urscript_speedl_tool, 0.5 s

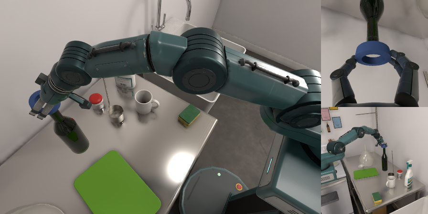R -291 439 292, -65 75 11, -16 0 -99, 65, tips 0 -43 122, 10 37 123, -10 36 123. Camera 1662, 5 84 55, 100 -6 0

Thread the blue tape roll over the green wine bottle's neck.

speedl(in_tool([0.068, -0.001, 0.077, 0.00, 0.00, 0.00]), a=5)
rq_move(135)
set_thumb([0.000, 0.000, 0.000])
set_index([0.000, 0.000, 0.000])
set_middle([0.000, 0.000, 0.000])
